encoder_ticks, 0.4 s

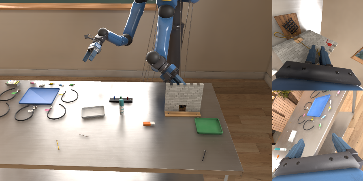R joints -34 32 92 0 -69 -148, 650 172 131, 68 46 -57, 23 -87 -43, 94. L joints 54 34 94 -53 -101 -32, 268 766 159, -50 64 -58, -46 38 81, 18. Torso joints 587. Base. Camera 989 1835 940, -32 -78 -54, -92 39 -1
1658,2411,3096,2048,1262,358,94,2659,2437,3118,1447,899,1680,18,587,0,0,2048

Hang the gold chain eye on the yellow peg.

1659,2411,3096,2049,1262,359,94,2652,2439,3123,1442,890,1678,18,587,0,0,2048
